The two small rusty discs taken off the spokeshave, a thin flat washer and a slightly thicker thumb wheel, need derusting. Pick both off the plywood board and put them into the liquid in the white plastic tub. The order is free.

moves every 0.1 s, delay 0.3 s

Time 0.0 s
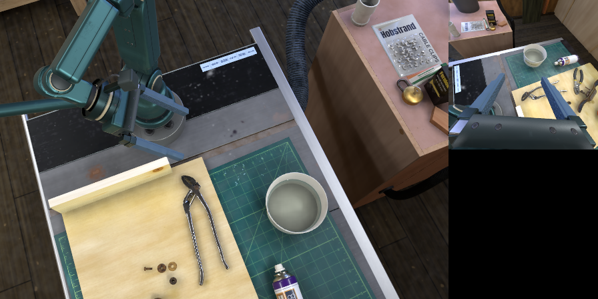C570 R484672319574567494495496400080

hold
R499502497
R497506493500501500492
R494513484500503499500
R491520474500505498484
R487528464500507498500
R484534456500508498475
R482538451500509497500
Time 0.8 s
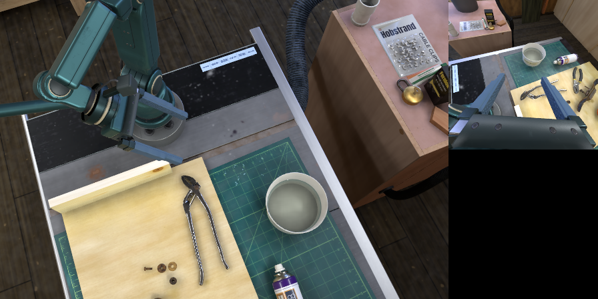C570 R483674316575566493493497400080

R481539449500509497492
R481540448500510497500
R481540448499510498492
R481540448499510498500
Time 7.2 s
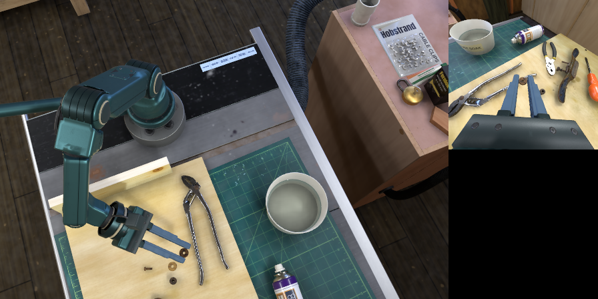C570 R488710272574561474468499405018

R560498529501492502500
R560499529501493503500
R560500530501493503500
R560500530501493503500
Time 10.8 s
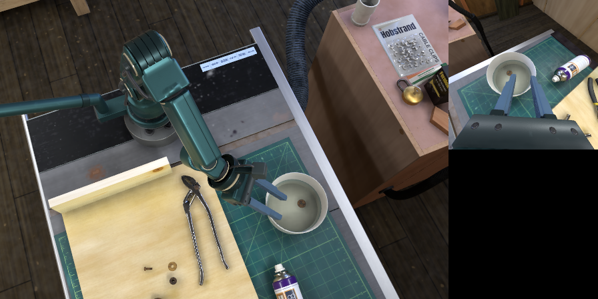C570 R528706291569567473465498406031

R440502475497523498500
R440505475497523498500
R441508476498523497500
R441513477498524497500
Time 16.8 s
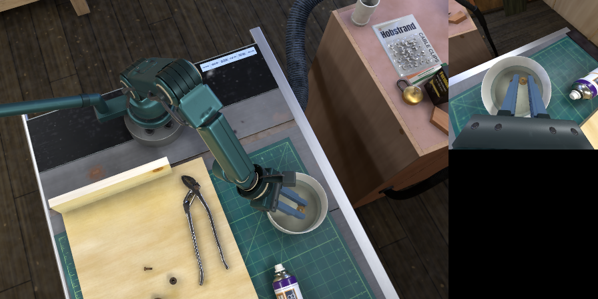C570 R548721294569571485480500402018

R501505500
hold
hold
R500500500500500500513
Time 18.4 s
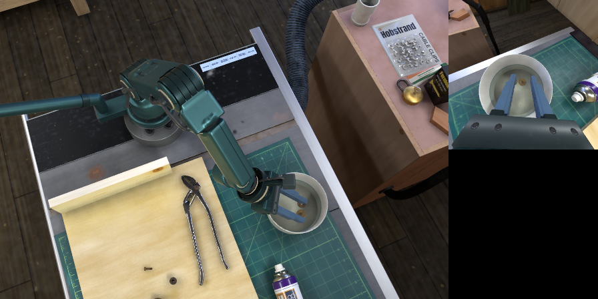C570 R546716294570570487482500402031

R495465501499500494500
R497476501499500495500
R499487500
hold
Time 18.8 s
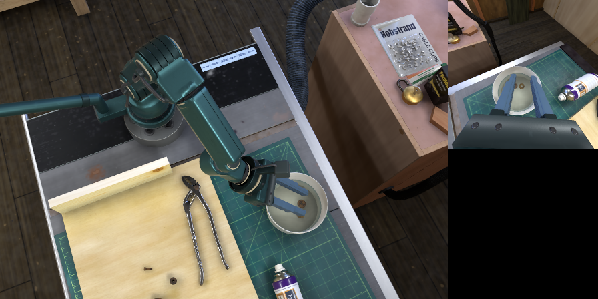C570 R544701295574566486481500402031

hold
hold
hold
hold
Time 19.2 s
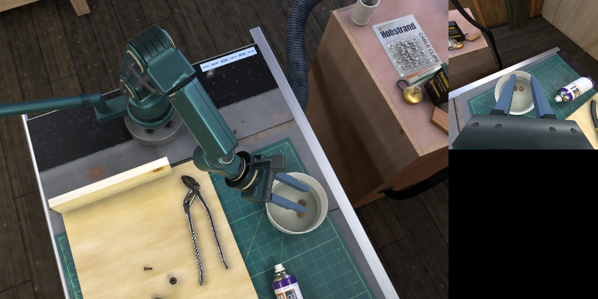C570 R543696295576563486481500402031

hold
hold
hold
hold
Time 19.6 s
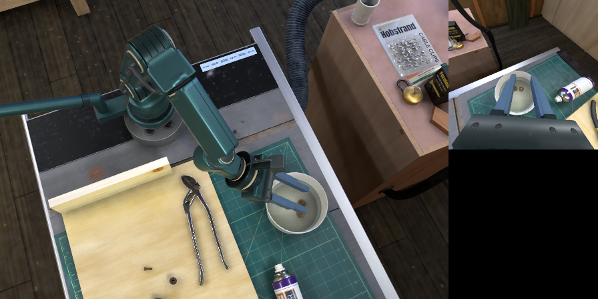C570 R543696295576563486481500402031

hold
hold
hold
hold
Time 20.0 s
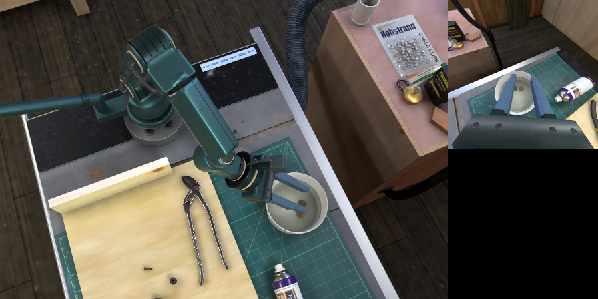C570 R543696295576563486481500402031

hold
hold
hold
hold
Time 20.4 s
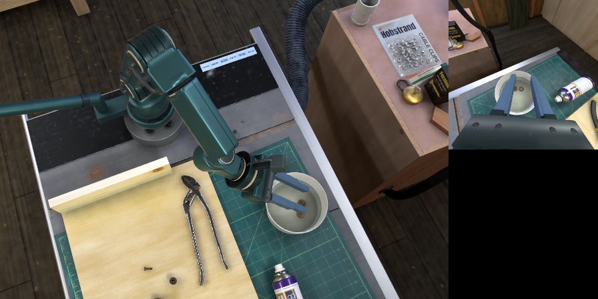C570 R543696295576563486481500402031

hold
hold
hold
hold
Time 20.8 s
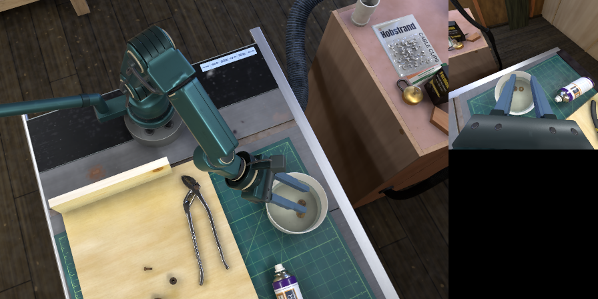C570 R543696295576563486481500402031

done
